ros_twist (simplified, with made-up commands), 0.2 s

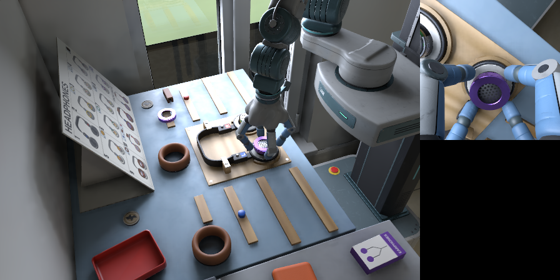R 386 62 38, 0 -1 -100, 17 98 -1, 62, tips 0 -41 157, 40 0 157, 0 40 157, -40 0 157. Camera 716 716 768, -19 -69 -70, -95 31 -5

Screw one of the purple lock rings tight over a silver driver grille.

twist: {linear: {x: 0.002, y: -0.001, z: -0.001}, angular: {x: 0.01, y: 0.00, z: 2.08}}
gripper: {position: 0.062}
thumb: {thumb_x: 0.000, thumb_y: 0.000, thumb_z: 0.000}
index: {index_x: 0.000, index_y: 0.000, index_z: 0.000}
middle: {middle_x: 0.000, middle_y: 0.000, middle_z: 0.000}
ring: {ring_x: 0.000, ring_y: 0.000, ring_z: 0.000}
